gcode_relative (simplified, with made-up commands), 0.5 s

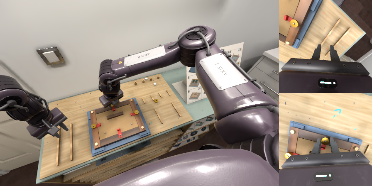R 518 -8 77, 25 9 -96, 34 -94 0, 28. L 426 236 115, 0 0 -100, -51 86 0, 28. Base. Camera 128 -25 632, 58 -22 -78, -35 -94 0

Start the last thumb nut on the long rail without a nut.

T1 G91 G1 X-1.0 Y-9.0 Z34.1 A-1.8 B-0.3 C6.5 S36.0
T2 G91 G1 X13.1 Y-33.7 Z-0.9 A-0.1 B0.1 C20.0 S28.2
